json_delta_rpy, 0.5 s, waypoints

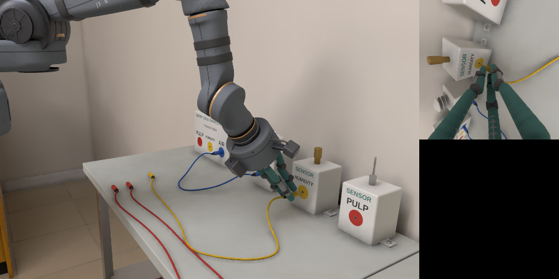R 691 -210 59, 64 1 -77, -39 -86 -34, 14. Base. Camera 133 -790 403, 49 83 -27, 86 -51 1

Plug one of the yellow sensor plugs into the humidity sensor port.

{"arm": {"position": {"x": 12.5, "y": 0.2, "z": 0.6}, "rotation": {"roll": 0.0, "pitch": 0.0, "yaw": -0.1}, "grip": 0.00}, "base": {"forward": -0.1, "left": 0.0, "turn_left": 0.0}}
